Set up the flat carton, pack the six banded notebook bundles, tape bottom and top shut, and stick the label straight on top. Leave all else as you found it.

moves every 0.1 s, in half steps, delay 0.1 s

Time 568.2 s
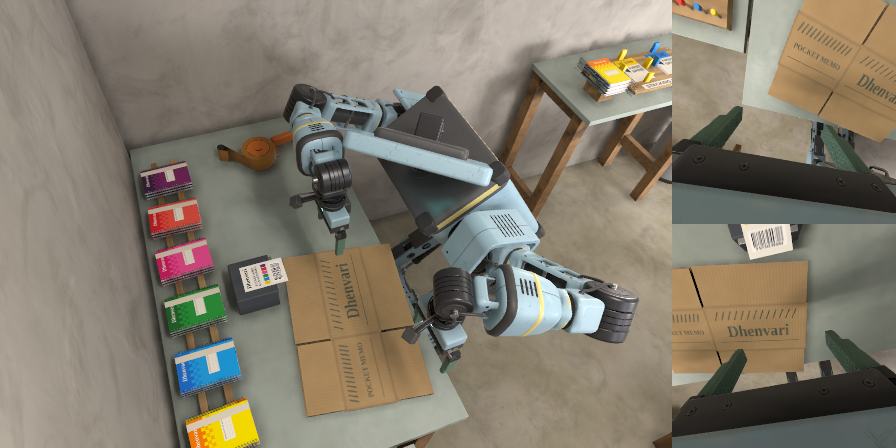C552 R502756441500600500464500593110e483716515 L555748364500600500464500593110e631709364

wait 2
L500500498502498502500
L499502494504496503500
L500504488505492505500
L499506484509490508500
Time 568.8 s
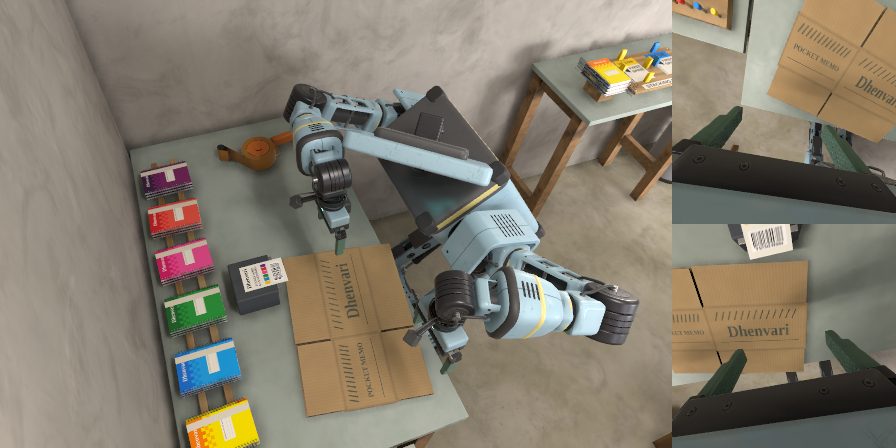C552 R502756441500600500464500593110e483716515 L555748363498600503461497592110e632711363

L498508481512488511500e512538482
L496512477514484513500e510548478
L493516474516482513500e509552477
L489520475518482512500e503556476
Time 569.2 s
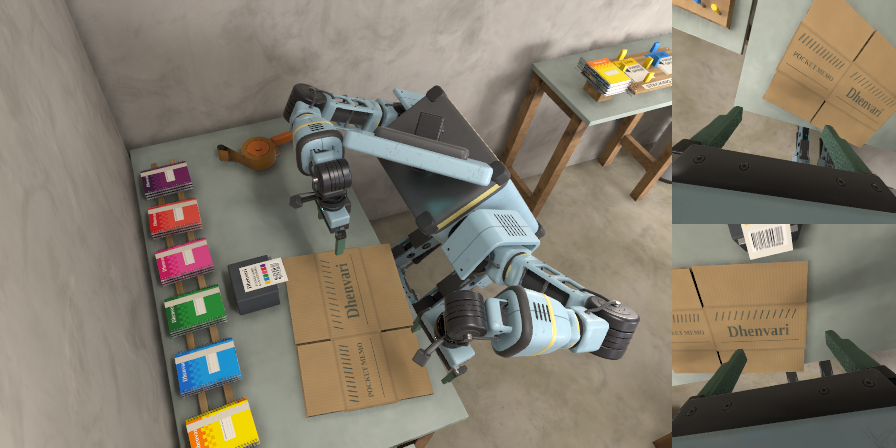C552 R502756441500600499464500593110e483716515 L554751358488598512452483586110e634720358

L485522475520482512500e499564473
L478526475522482512500e493570472
L470530478524484513500e485570473
L461534482526484511500e471576470
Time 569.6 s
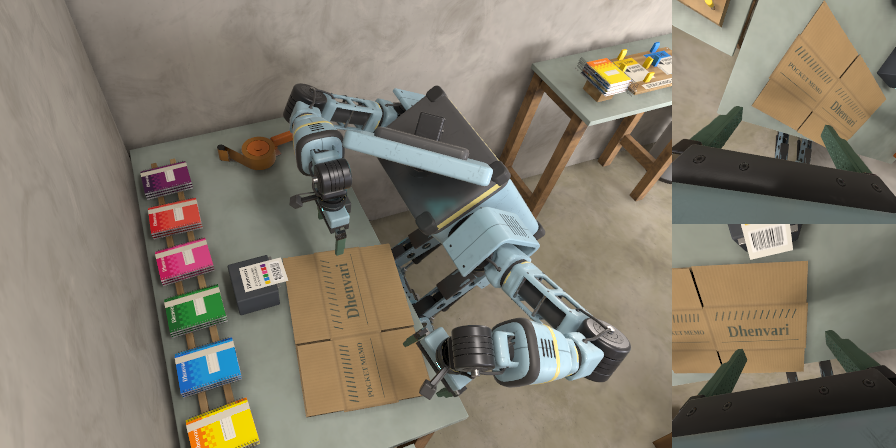C552 R502757441500600500464500593110e483716515 L551755354478594524444467576110e633731354

L451534488527484509500e461576470
L442534497527488507500e451568470
L430534505526490505500e438566476
Re500500502 L420530513524494501500e423560477
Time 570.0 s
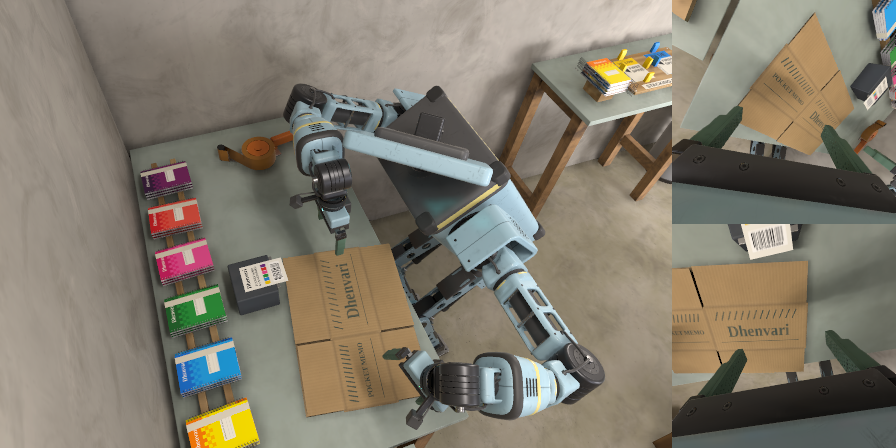C552 R502756441500600500464500593110e483716515 L537763352468585542440448560110e622750347

L412524524523496498500e414550481
L406516535519498498500e407534486
L402512544515500495500e398526492
L398504553512502492500e388514498
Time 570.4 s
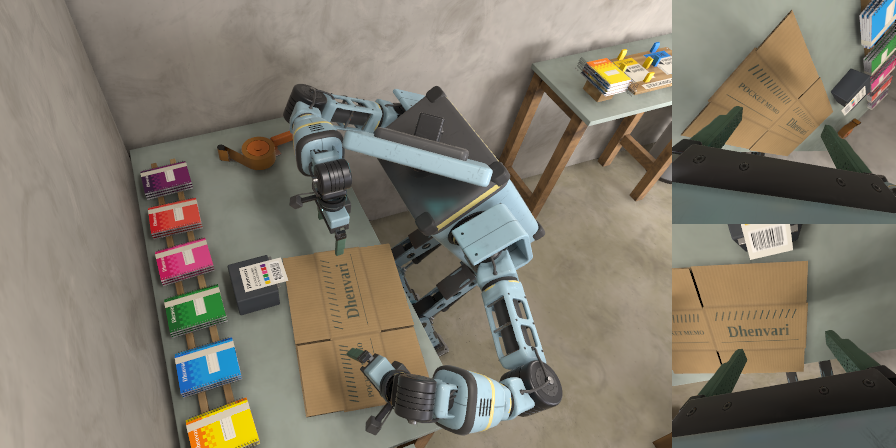C552 R502756441500600500464500593110e483716515 L517767359470579554437441551110e601759343

L401500560506502489500e391498505
L404498563499498484500e394482512
L410496564494496480500e392474520
L416496563488492479500e397470527
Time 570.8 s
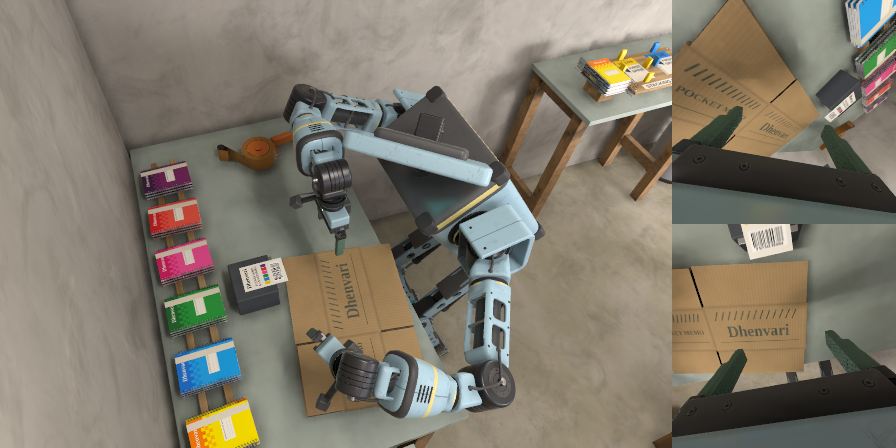C552 R502756441500600500464500593110e483716515 L497767372479581555430449550110e577756346

L425500559482488476500e404460532
L435500552476482475500e415454536
L440500545472476476500e421454542
L446500536470472478500e428454545
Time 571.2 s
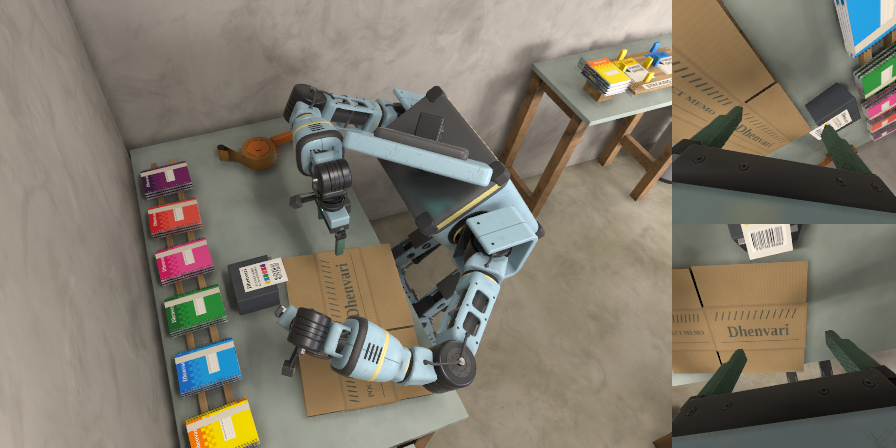C552 R502756441500600500464500593110e483716515 L483767383489590541418468548110e562750352

L453500530467470479500e436454547
L461498523467470483500e444454546
L466494518465470489500
L471486513467470493500
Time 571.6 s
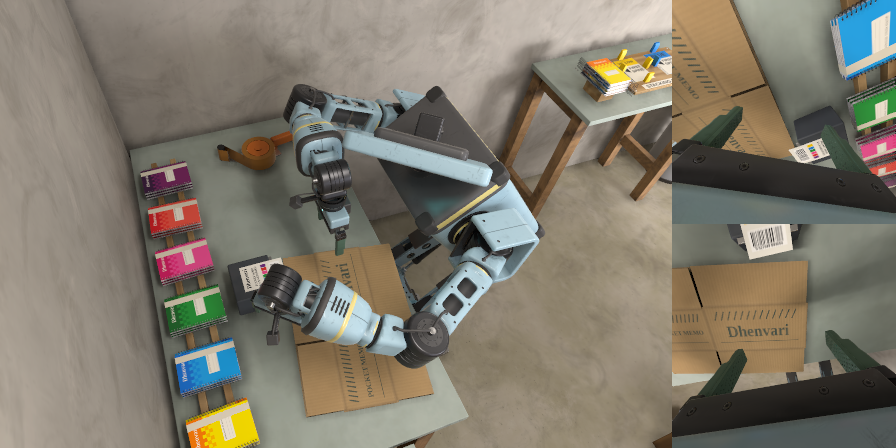C552 R502757441500600500464500593110e483716515 L473767389496599516406491533110e547740362

L476488510468472496500
L478486506472476497500e474466538
L483486505476480499500
L487486504479482502500
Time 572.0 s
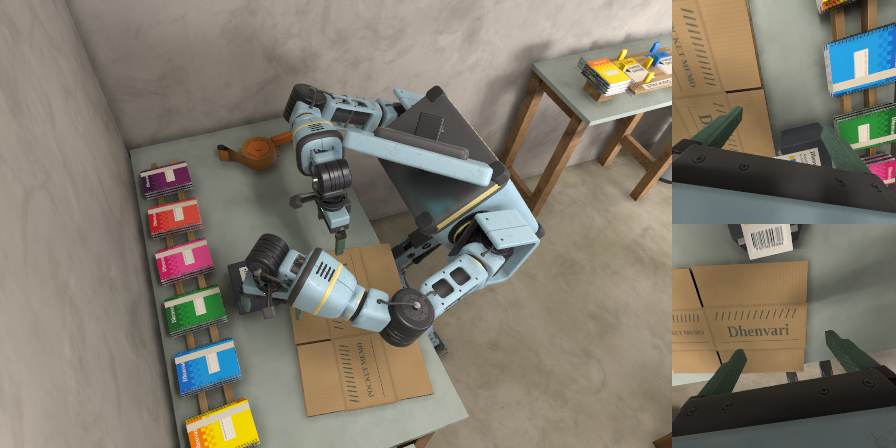C552 R502756441500600500464500593110e483716515 L468764391499600494401500515110e540733371

L489490502484486501500
L494492501490490500500
L496496501496496501500
hold
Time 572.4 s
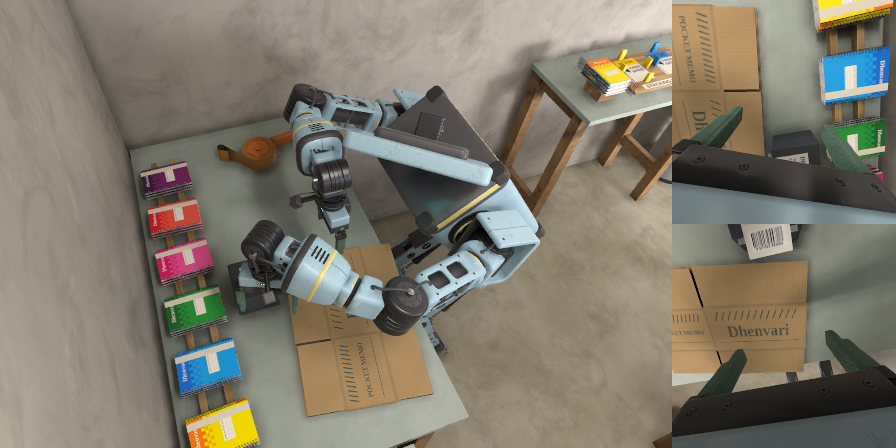C552 R502757441500600500464500593110e483716515 L466762391499599483400500505110e537729376

hold
hold
B500500499
B499499494
B498498484
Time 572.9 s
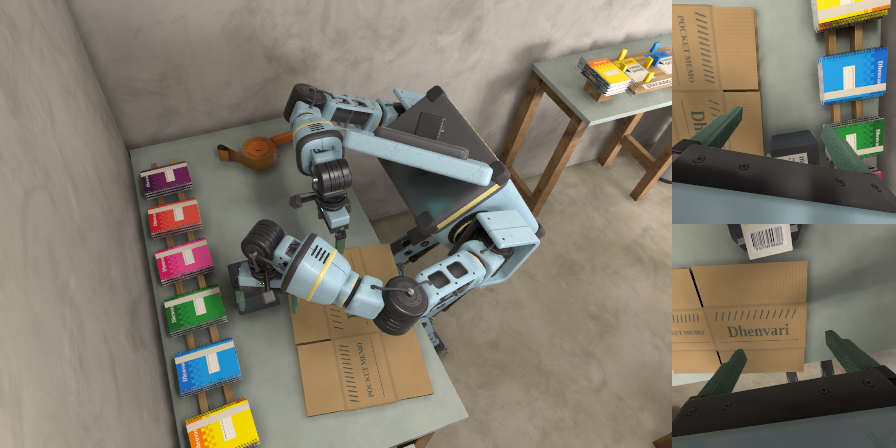C552 R502757442500600500465500594110e484716516 L466762392499599483400500506110e536729376

B497496474
B496494464
B494493455
B493492447
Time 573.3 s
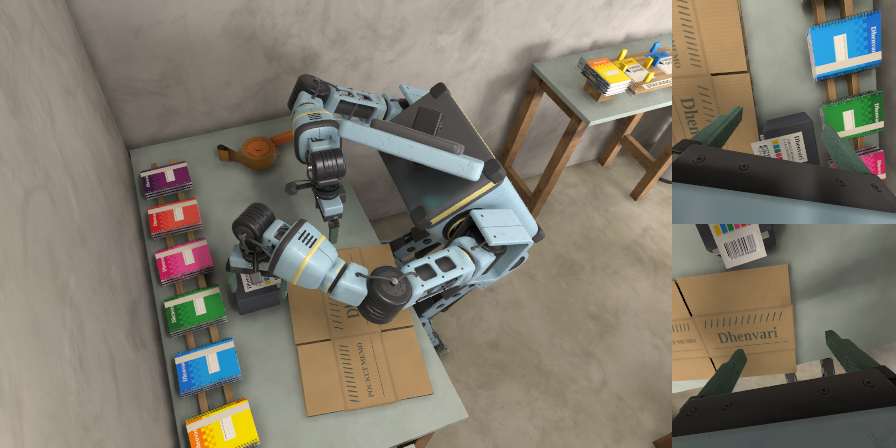C552 R497757455500600500474500597110e487716530 L457762409497599483401500516110e525729386

B492491440
B491490433
B491489427
B490489423
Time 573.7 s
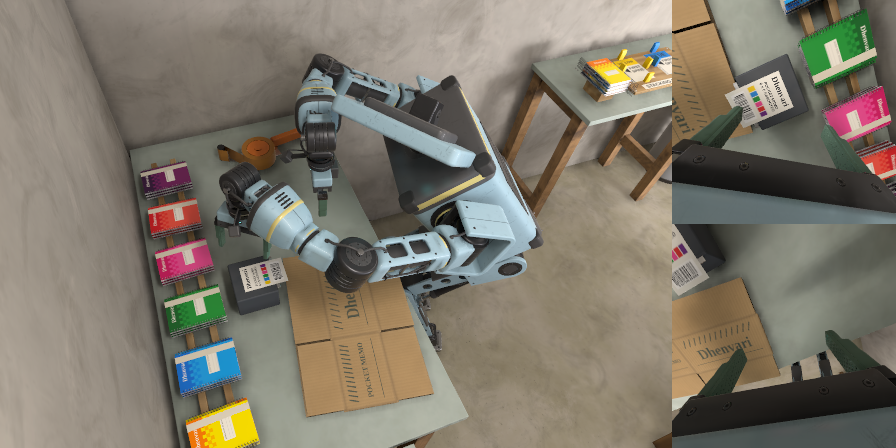C552 R494757480500600500494500600110e499716556 L445762443494599484406500535110e508729407

B490488421
B489488420
B489488419
B490489420
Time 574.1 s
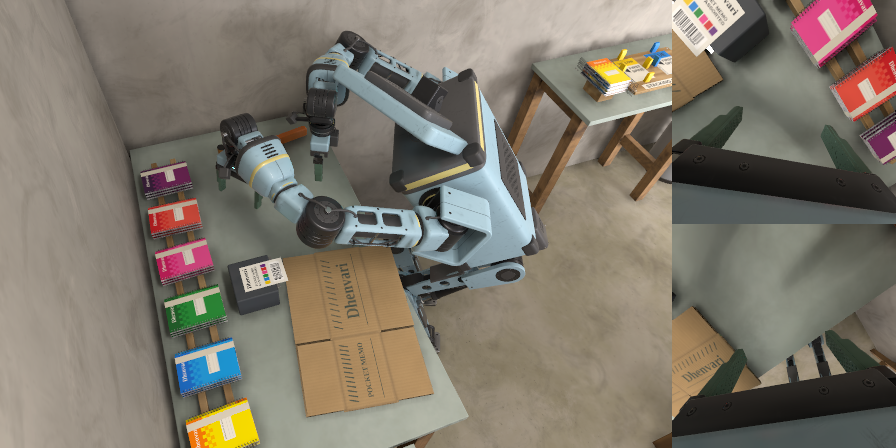C552 R496757512500600500518500598110e519716584 L440762487490599486418500557110e492729437

B490489423
L500500498 B490489426
B491490430
B492491436
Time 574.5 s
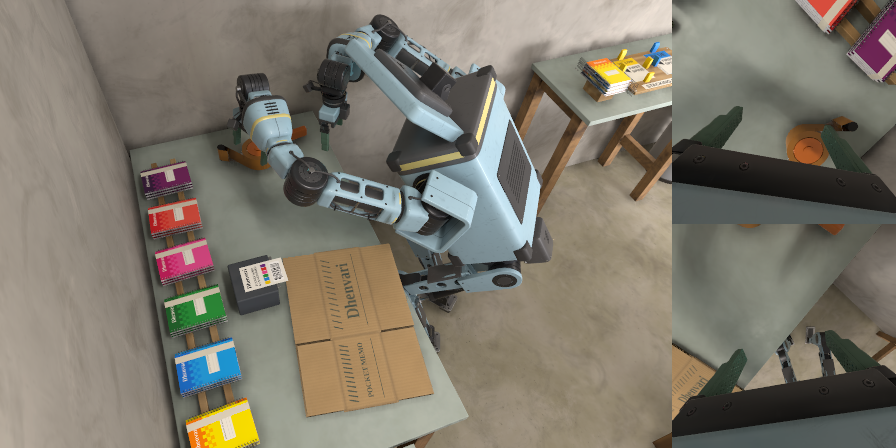C552 R506756539499600500540500592110e544716605 L445762528487599488432500574110e484729468

B493491443
B494492451
B495494459
B496495468
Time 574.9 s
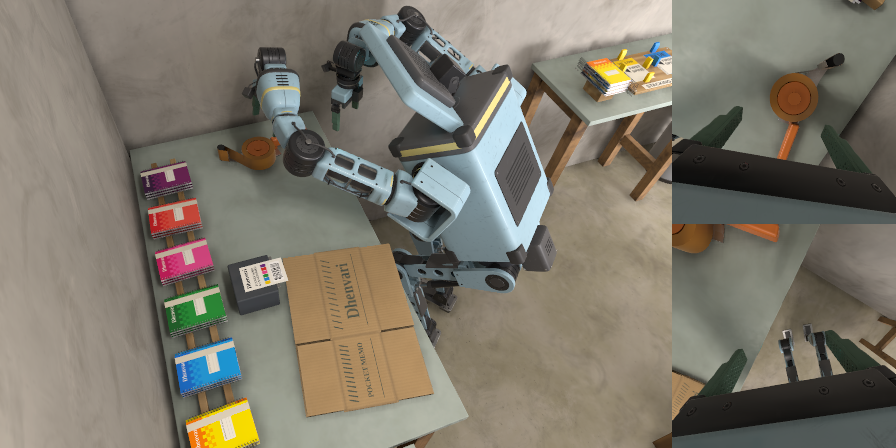C552 R515756557499600500553501585110e563716615 L454762555486599490444500583110e483729489

B497497478
B498498488
hold
hold
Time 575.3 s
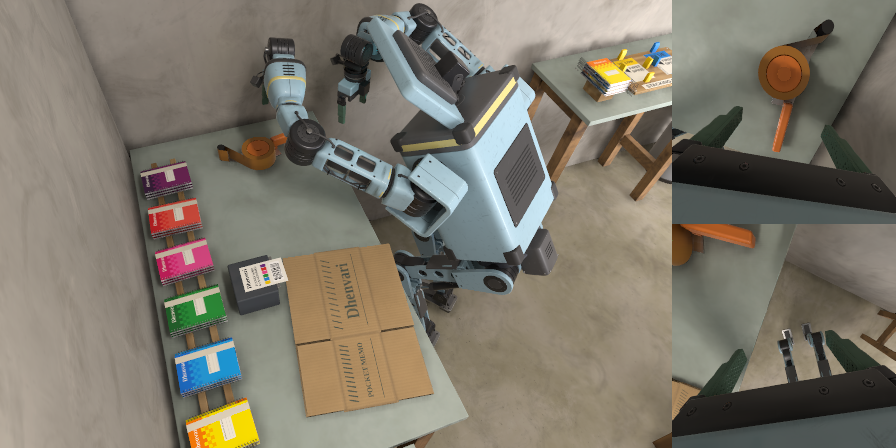C552 R518756561499600500557500582110e569716618 L457762562485599491448500586110e484729495

hold
hold
hold
L504540509500500500460e498504498
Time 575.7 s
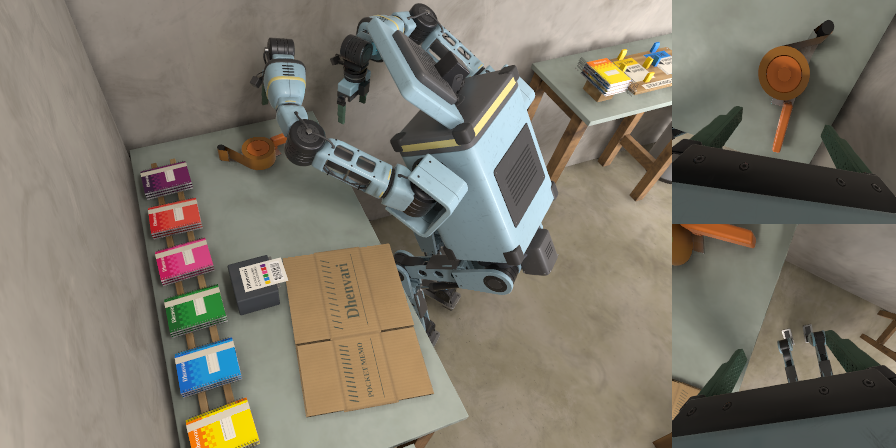C552 R518756561499600500557500582110e569716618 L457762562485599491448500585110e484729495

L507582518500502500460e494520501
L506600520500502500460e491536506
L506596520
L505586515
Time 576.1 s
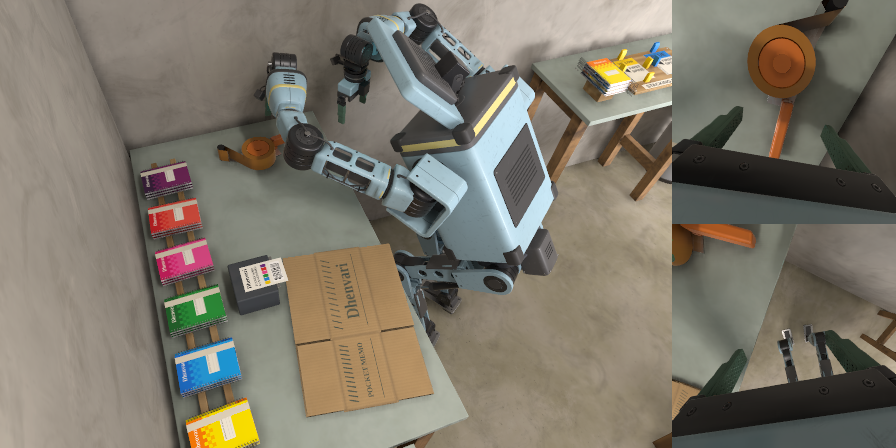C552 R518757561500600500557500582110e569716618 L458781566485598491449500586095e482736496

L504572509500500500460
L504558503500500500464
L502546500
L498536500500500500500
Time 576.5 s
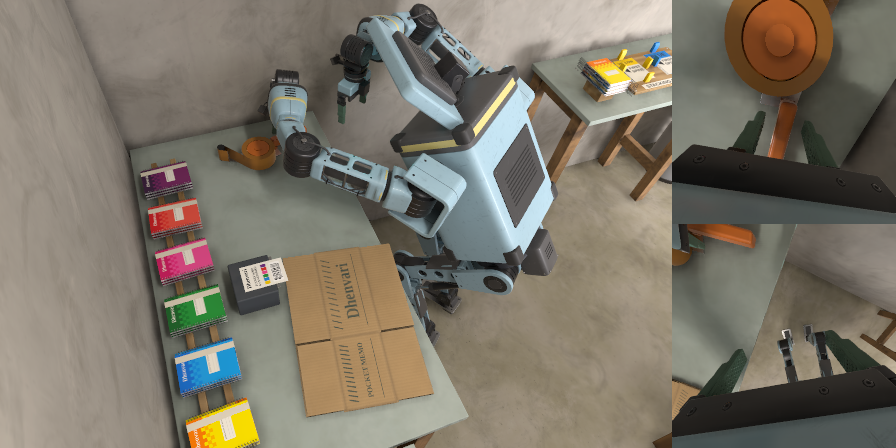C552 R518756561499600500557500582110e569716618 L459793567485598491448500586045e481741497

L500530500500502500460
L500518500500502500460
L500506500500500500470
hold
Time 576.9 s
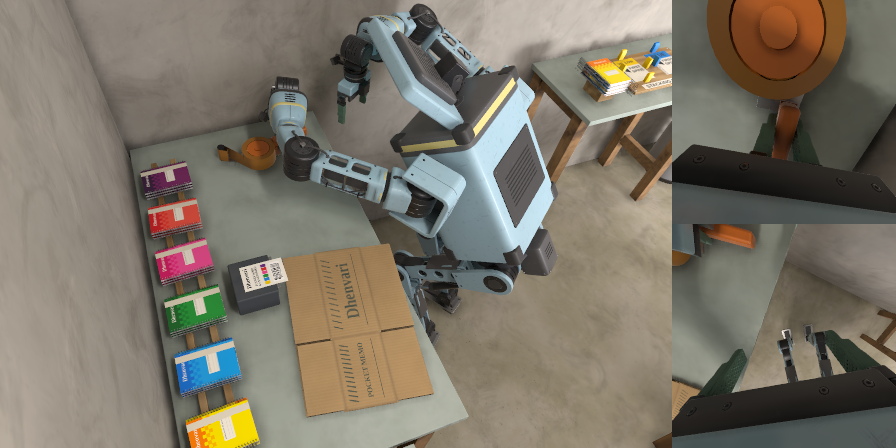C552 R518756561499600500557500582110e569716618 L459798567485598491449500586022e481745496

hold
hold
L500476500e502484498
L501456496500502500500e503470494
L503454472500518502500
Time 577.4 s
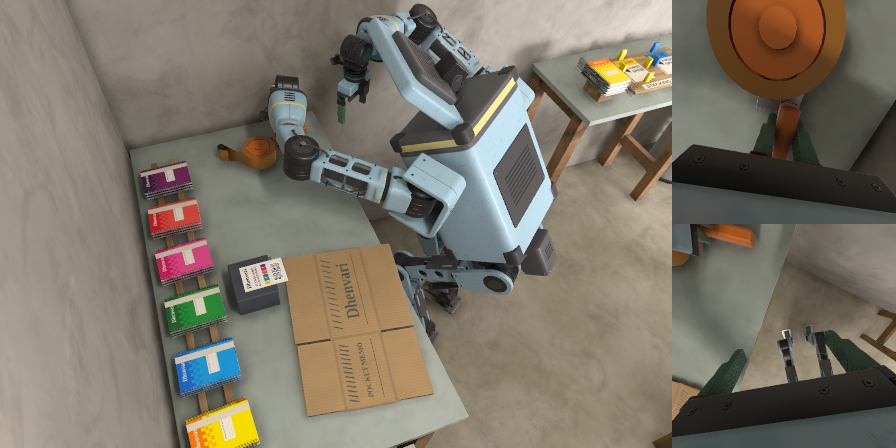C552 R518756561500600500557500582110e569716618 L459794567486599492449500586022e481742496

L511468445498536502500
L513478431498542502500
L513480431498544502500
L515480434498544502500
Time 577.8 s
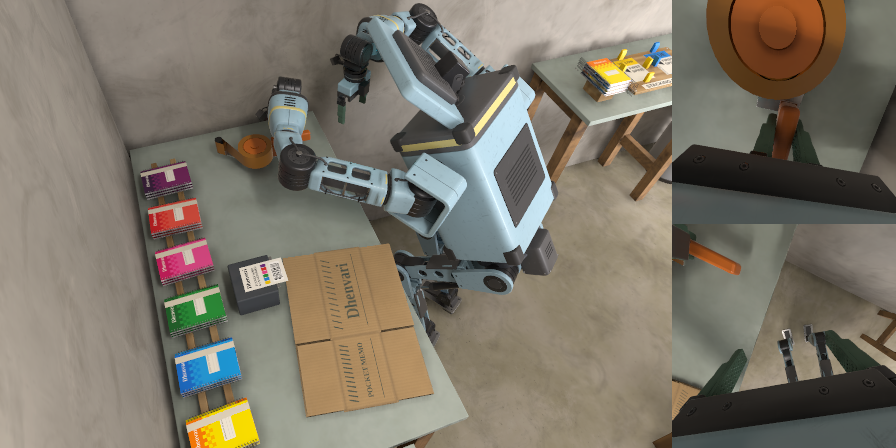C552 R518757561499600500557500582110e569716618 L461789554483599497477499597022e478740479

L515480432498544502500
L513488431498544502500
L513494431498544500500e506502420
L515498432498544500500e512504419
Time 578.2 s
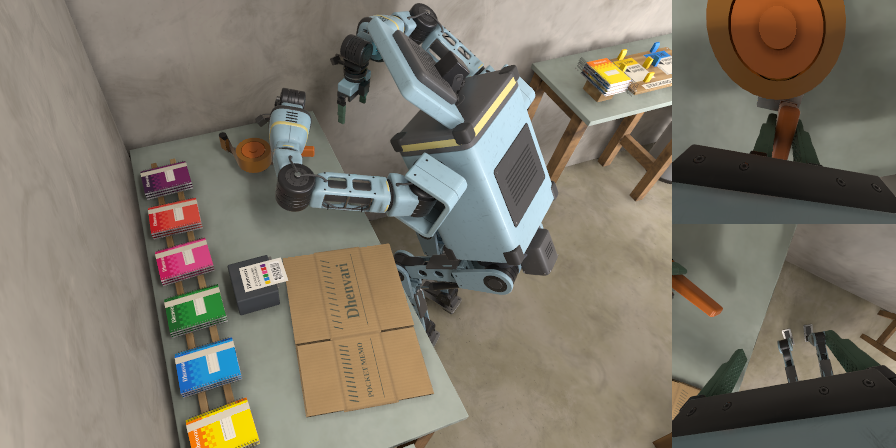C552 R518756561499600500557500582110e569716618 L464787541483598502507500600022e478740466

L515498432498544502500e516508420
L516500430500544502500e522506419
L515498436500540502500
L508498459500524502500
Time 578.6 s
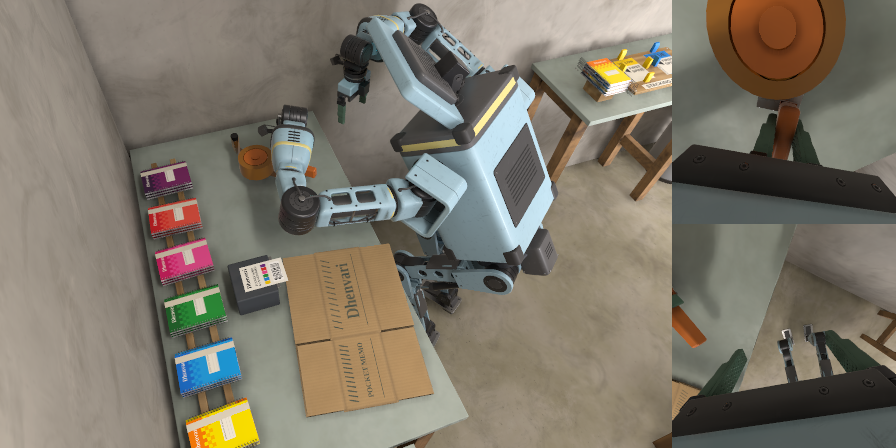C552 R518757561499600500557500582110e569716618 L468787524485599508542500591022e483742444

L503498486500508502500
hold
hold
hold
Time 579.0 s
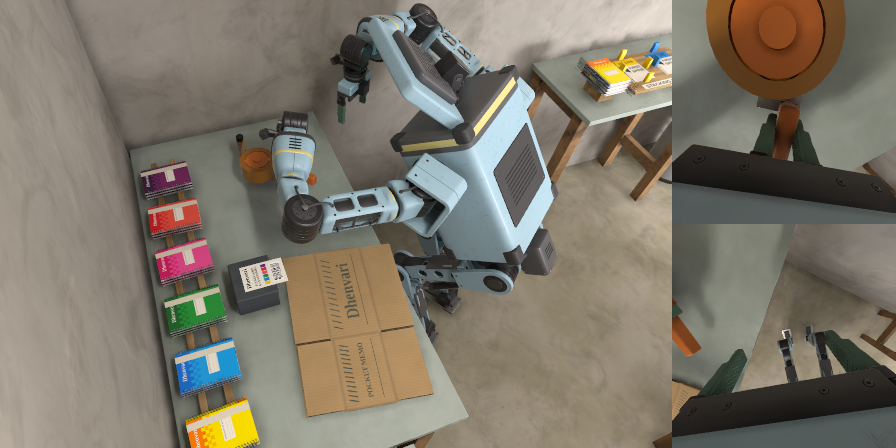C552 R518757561499600500557500582110e569716618 L468787523485599508546500589022e484743442

R500494498 L500492500501500504500
R502484500e494506501 L500482502e498506502
R502474500e491504502 L500470500e499502504
R500468500e492492498 L500464500e499490504
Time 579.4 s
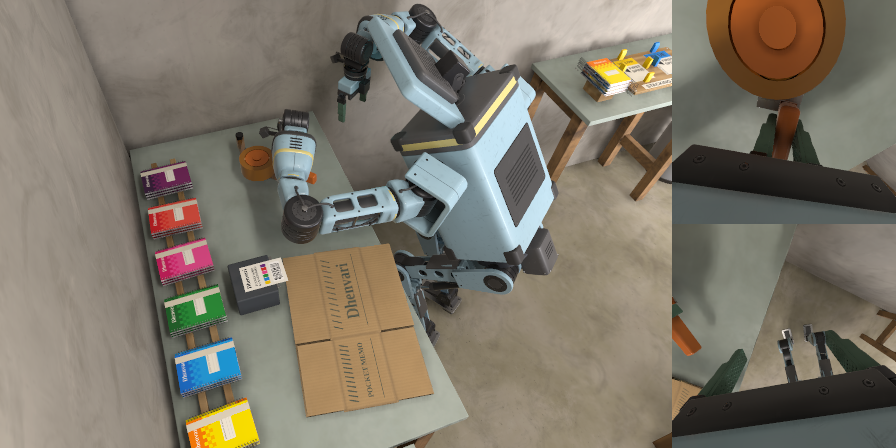C552 R518753561499600500557500582110e568716618 L468784523484598508546500589022e483743443

R500460498e495482495 L500456500e501482504
R500452498e497478493 L500448500e501478506
R502452500e497476493 L500448502e501476506
R502458500e499474496 L500456502e501474504
